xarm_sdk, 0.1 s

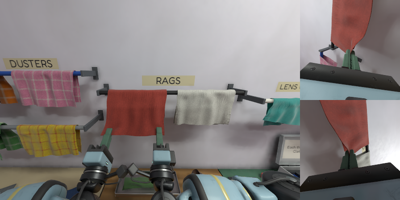R 554 -35 1144, 89 -2 45, -45 0 89, 2. L 555 157 1140, 89 0 45, 45 1 -89, 2. Base. Head 0 15. Camera 206 0 1362, 97 0 -26, 0 -100 0
right.set_servo_cartesian([554.3, -35.4, 1144.4, 63.3, -0.3, 88.7])
right.set_gripper_position(15)
left.set_servo_cartesian([555.0, 156.5, 1139.8, -63.3, 0.5, -89.8])
left.set_gripper_position(15)
base.move(0.0, 0.0, 0.0)
head.move(-0.1, 14.9)

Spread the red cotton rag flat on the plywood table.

right.set_servo_cartesian([539.7, -34.8, 1143.9, 71.2, -0.1, 88.7])
right.set_gripper_position(1)
left.set_servo_cartesian([541.3, 156.9, 1140.6, -71.6, 0.5, -89.9])
left.set_gripper_position(0)
base.move(0.2, 0.2, 0.0)
head.move(-0.1, 15.0)
